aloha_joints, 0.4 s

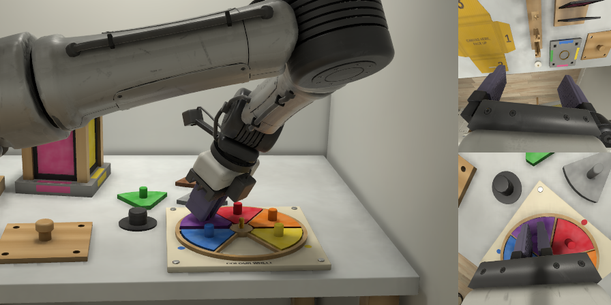R joints 53 117 -83 115 -57 38 -54, 281 -579 41, 42 27 -86, 54 -84 0, 13. L joints 123 7 -99 90 -57 85 48, 443 -68 288, 1 -2 -100, -52 -85 1, 94. Torso joints 284. Camera -666 -247 420, 89 -35 -28, -36 -93 3
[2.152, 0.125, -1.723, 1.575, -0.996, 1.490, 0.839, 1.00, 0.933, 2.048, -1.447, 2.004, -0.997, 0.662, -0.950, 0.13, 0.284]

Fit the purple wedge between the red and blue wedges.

[2.152, 0.126, -1.723, 1.575, -0.996, 1.491, 0.839, 1.00, 0.931, 2.042, -1.455, 2.003, -1.000, 0.651, -0.952, 0.38, 0.284]
